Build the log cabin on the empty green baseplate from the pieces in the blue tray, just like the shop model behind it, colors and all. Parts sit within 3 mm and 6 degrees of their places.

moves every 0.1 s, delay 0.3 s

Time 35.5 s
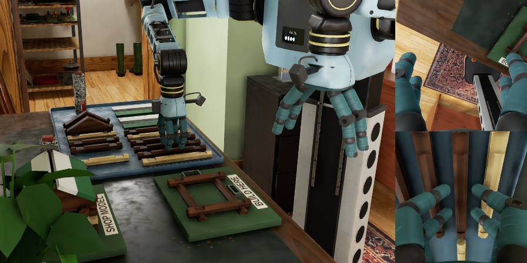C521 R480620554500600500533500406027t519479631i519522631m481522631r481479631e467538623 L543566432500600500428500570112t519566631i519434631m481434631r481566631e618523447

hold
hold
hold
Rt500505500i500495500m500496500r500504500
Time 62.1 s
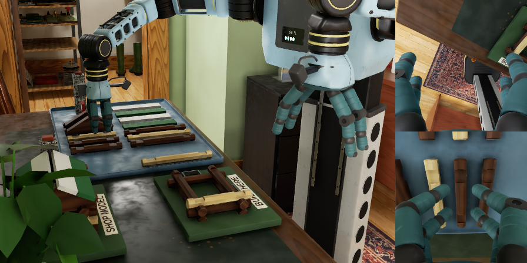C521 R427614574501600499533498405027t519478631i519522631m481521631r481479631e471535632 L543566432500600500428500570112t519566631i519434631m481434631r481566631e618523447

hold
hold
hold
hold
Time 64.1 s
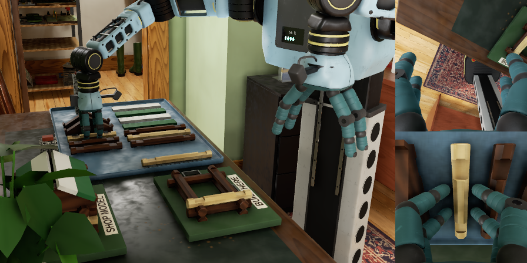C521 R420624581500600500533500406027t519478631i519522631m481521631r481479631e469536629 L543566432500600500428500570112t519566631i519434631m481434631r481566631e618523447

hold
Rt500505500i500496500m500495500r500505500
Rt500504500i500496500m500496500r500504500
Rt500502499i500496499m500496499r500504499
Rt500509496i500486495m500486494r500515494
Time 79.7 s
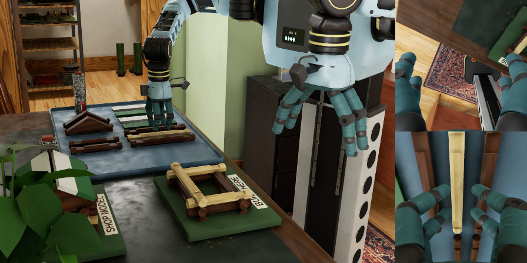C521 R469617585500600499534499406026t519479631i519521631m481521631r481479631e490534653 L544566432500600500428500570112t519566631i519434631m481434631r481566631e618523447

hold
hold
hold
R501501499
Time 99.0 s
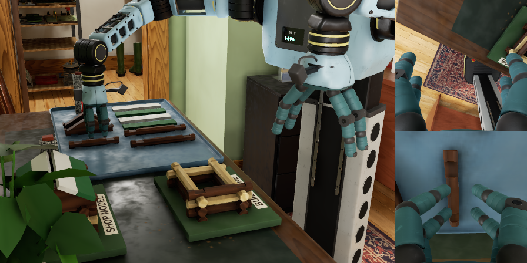C521 R426617569501600499533498406026t519479631i519521631m481521631r481479631e468535627 L543566432500600500428500570112t519566631i519434631m481434631r481566631e618523447

R501501500
hold
hold
hold
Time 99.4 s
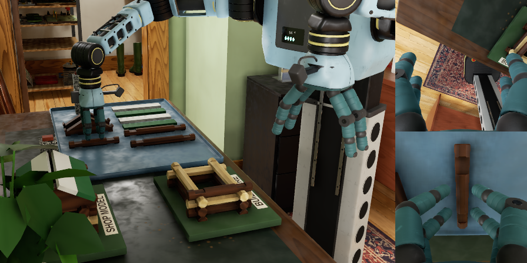C521 R424619571500600499533499406026t519479631i519521631m481521631r481479631e468536627 L543566432500600500428500570112t519566631i519434631m481434631r481566631e618523447

R502500499
hold
R502500499
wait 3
R501506500501500500500
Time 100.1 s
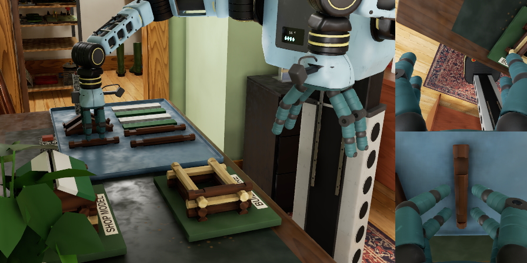C521 R424619570500600499533499406026t519479631i519521631m481521631r481479631e468536627 L543566432500600500428500570112t519566631i519434631m481434631r481566631e618523447

R500512499
R500516500501500501500
R500516500
R501512500
hold
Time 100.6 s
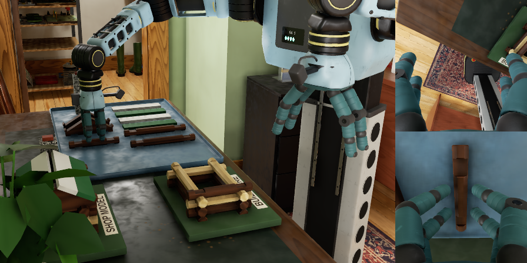C521 R424621570501600500533500406026t519479631i519521631m481521631r481479631e468536626 L543566432500600500428500570112t519566631i519434631m481434631r481566631e618523447

hold
hold
hold
Rt500504500i500496500m500495500r500504500
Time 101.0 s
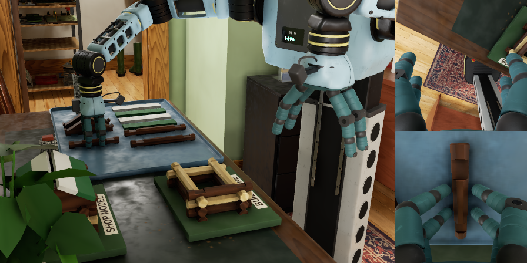C521 R424624570500600500533500406026t519479631i519521631m481521631r481479631e467537624 L543566432500600500428500570112t519566631i519434631m481434631r481566631e618523447

hold
Rt500504500i500496500
Rt500504500i500496500m500496500r500504500
Rt500499500i500500501m500499500r500500501
Rt500506498i500490497m500489496r500510497
Rt500513495i500480491m500479491r500520491
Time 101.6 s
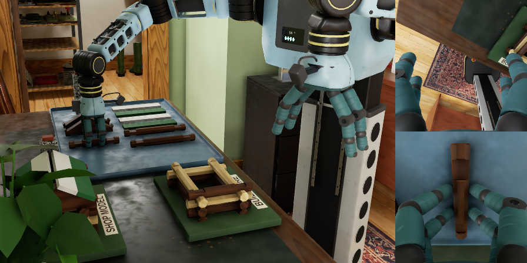C521 R424624570500600500533500406019t519483631i519518631m481517631r481482631e467537624 L543566432500600500428500570112t519566631i519434631m481434631r481566631e618523447

Rt500516493i500476488m500475488r500525488
R501496500t500514494i500479490m500478489r500523489
R501489500i500480491m500479490r500521490
R504482497t500512495
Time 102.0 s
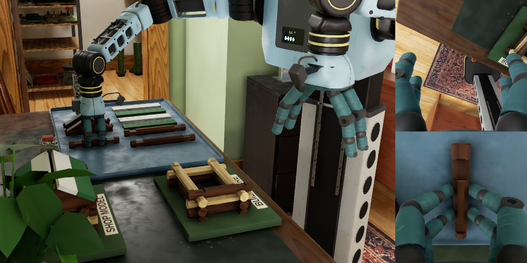C521 R424624570500600500533500406015t519485630i519515631m481515630r481484631e467537624 L543566432500600500428500570112t519566631i519434631m481434631r481566631e618523447

R510478492i500481491m500480490
R523478481e500492502
R538480468e498492497
R550482457e495494489
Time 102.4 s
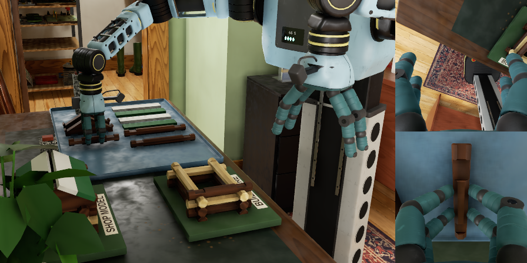C521 R424622570500600500533500406014t519485630i519515630m481514630r481484630e467537625 L543566432500600500428500570112t519566631i519434631m481434631r481566631e618523447

R557484450e492495482
R561486447e490496474
R562487446e489496469
R563488446e488495461
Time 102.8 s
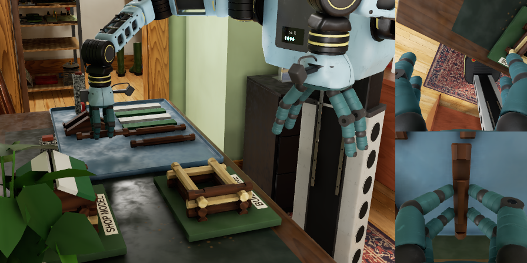C521 R434615561499600500533501406014t519485630i519515630m481514630r481484630e467535625 L543566432500600500428500570112t519566631i519434631m481434631r481566631e618523447

R563489446
R564490446
R564491445499501499500
R564492445
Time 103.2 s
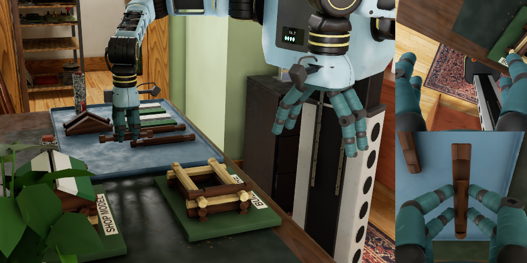C521 R453610544499600501533501406014t519485630i519515630m481514630r481484630e464533616 L543566432500600500428500570112t519566631i519434631m481434631r481566631e618523447

R564493445e502498434
R561495448e507498434
R557498452e511500438
R547502461e512503450
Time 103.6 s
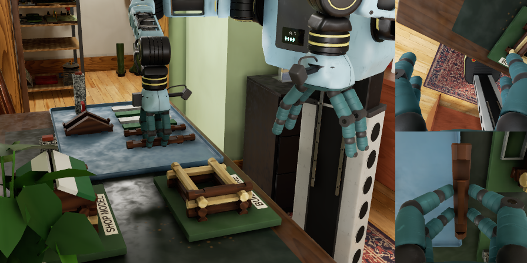C521 R473607526499600501532501405014t519485630i519515630m481514630r481484630e461533599 L543566432500600500428500570112t519566631i519434631m481434631r481566631e618523447

R533506472e510504465
R520507484e507504479
R510506493e504502489
R504503498e501499497
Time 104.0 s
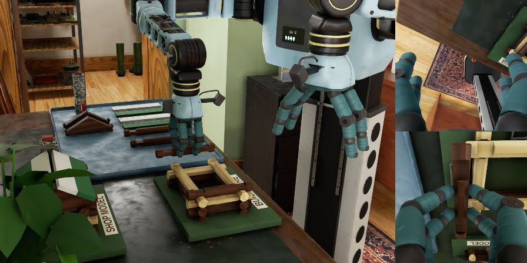C521 R491606510499600501532501405014t519485630i519515630m481514630r481484630e464533579 L544566432500600500428500570112t519566631i519434631m481434631r481566631e618522447

hold
hold
hold
hold
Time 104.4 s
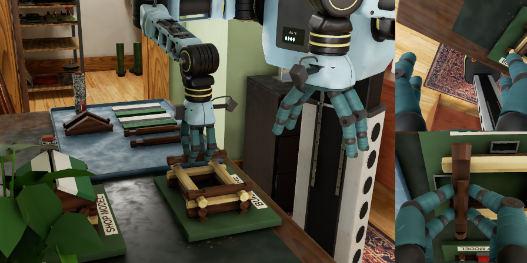C521 R496607505500600500532500405014t519485630i519515630m481514630r481484630e466535573 L544566432500600500428500570112t519566631i519434631m481434631r481566631e618523447

hold
R499501502
hold
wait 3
R501503501500498500500
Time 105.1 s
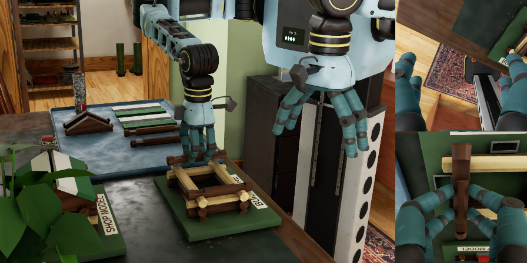C521 R496607506500600500532500405014t519485630i519515630m481514630r481484630e466535573 L544566432500600500428500570112t519566631i519434631m481434631r481566631e618523447

R501506501
R501509501500498501500
R500511501
R500510501
R500508501500499500500
hold
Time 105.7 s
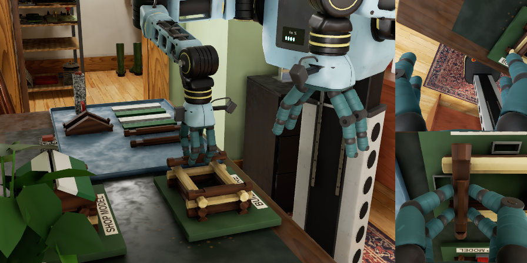C521 R496609506500600500534500406014t519485630i519515630m481514630r481484630e466535573 L544566432500600500428500570112t519566631i519434631m481434631r481566631e618523447

hold
hold
hold
Rt500506498i500490496m500490496r500511496
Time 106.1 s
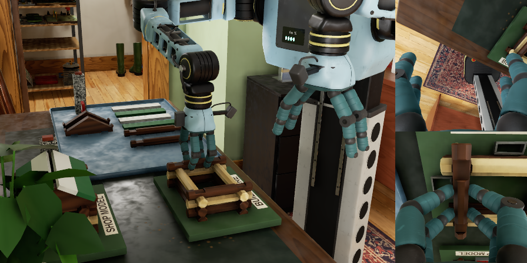C521 R496611506499600500534500406014t519485630i519515630m481514630r481484630e466536573 L544566432500600500428500570112t519566631i519434631m481434631r481566631e618523447

Rt500501500i500501500m500501500r500501500
Rt500498500i500502500m500502500r500498500
Rt500496500i500503500m500503500r500496500
R500502501
hold
Rt500498500i500502500m500503500r500498500
hold
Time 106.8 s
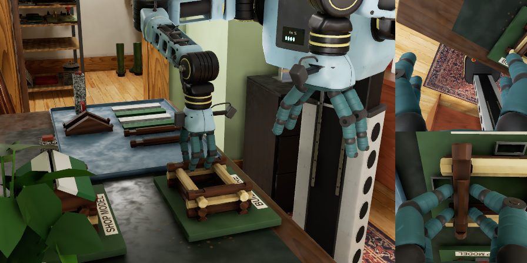C521 R496611506499600500535500406020t519482630i519518631m481518631r481481631e466536573 L544566432500600500428500570112t519566631i519434631m481434631r481566631e618523447

R501496501i500502500
R501488501m500502500
R498481509t500499500r500499500
R492478522
R485483541500501500500t500499500
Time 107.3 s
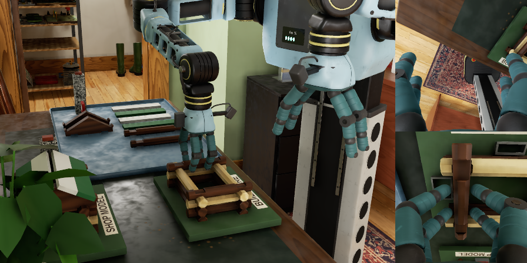C521 R496611506499600500535500406025t519480630i519520631m481520631r481479631e466537573 L544566432500600500428500570112t519566631i519434631m481434631r481566631e618523447

R480493559t500500501e486489559
R477503572
R477511578
R477516580501501499500
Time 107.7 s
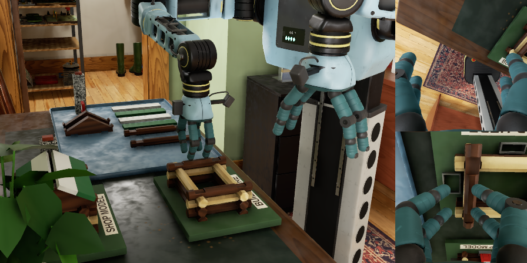C521 R494605511499600500534500406026t519479630i519521631m481522631r481478631e464534579 L544566431500600500428500570112t519566631i519434631m481434631r481566631e618523447

R478518581
R477519581
R476518581501501500500
R476518577
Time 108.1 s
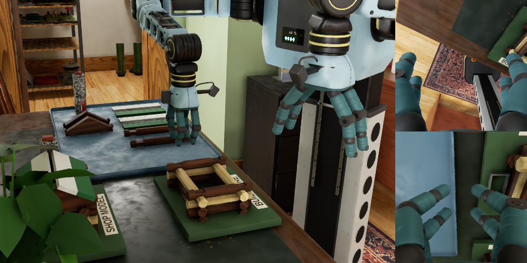C521 R486607534500600499534500406026t519479631i519521631m481522631r481478631e462533604 L544566432500600500428500570112t519566631i519434631m481434631r481566631e618523447

R476517570
R480518557
R485518539
R492516523
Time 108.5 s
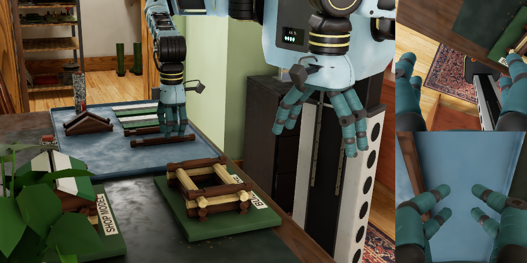C521 R478612559500600499533499405026t519479631i519521631m481522631r481478631e471535632 L543566432500600500428500570112t519566631i519434631m481434631r481566631e618523447

hold
hold
hold
hold
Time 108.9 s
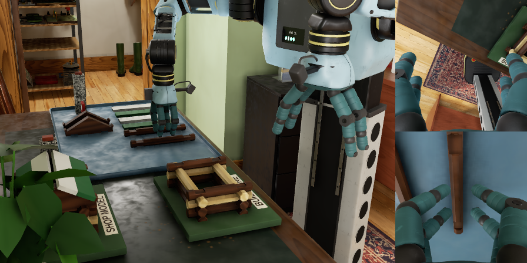C521 R473617574500600500532500405026t519479631i519521631m481522631r481478631e480535645 L543566432500600500428500570112t519566631i519434631m481434631r481566631e618523447

hold
hold
hold
R501501499
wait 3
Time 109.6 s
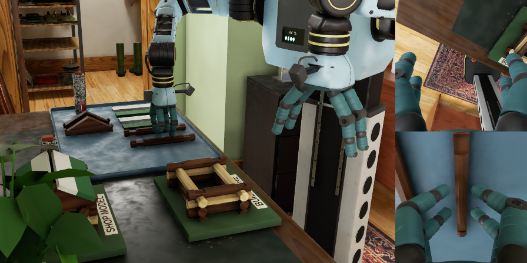C521 R473619575500600500532500405026t519479631i519521631m481522631r481478631e481535645 L543566432500600500428500570112t519566631i519434631m481434631r481566631e618523447

R500507501
R500512501
R500517501499500500500
R501517500
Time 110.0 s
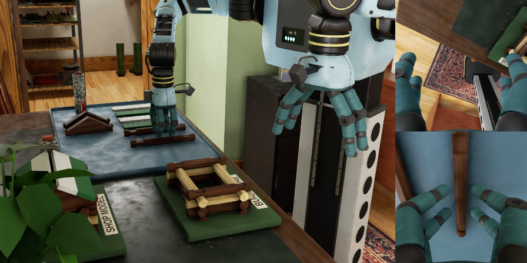C521 R473619575500600500532500405026t519479631i519521631m481522631r481478631e480535645 L543566432500600500428500570112t519566631i519434631m481434631r481566631e618523447

R501513500
hold
hold
hold
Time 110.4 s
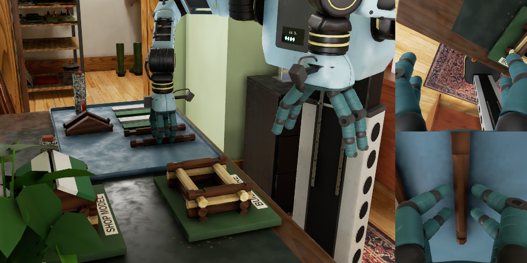C521 R473623575500600500533500405026t519479631i519521631m481522631r481478631e479535643 L543566432500600500428500570112t519566631i519434631m481434631r481566631e618523447

hold
Rt500506499i500496500m500496500r500504500
Rt500506499
Rt500505500m500496500r500504500
Rt500503500i500496500m500496500r500504500
Rt500499500i500501500m500496500r500504500
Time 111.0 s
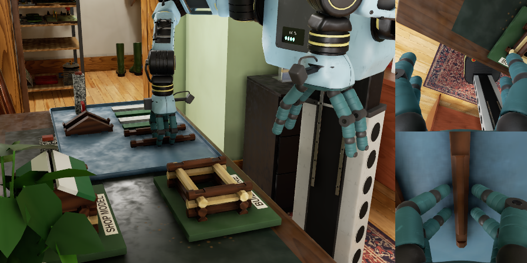C521 R473624575500600500533499405024t519480631i519521631m481521631r481479631e479535643 L543566432500600500428500570112t519566631i519434631m481434631r481566631e618523447

Rt500504498i500495498m500495498r500505498
Rt500511496i500485494m500486494r500514494
Rt500516493i500476489m500477489r500523489
R501496500t500515493i500476489
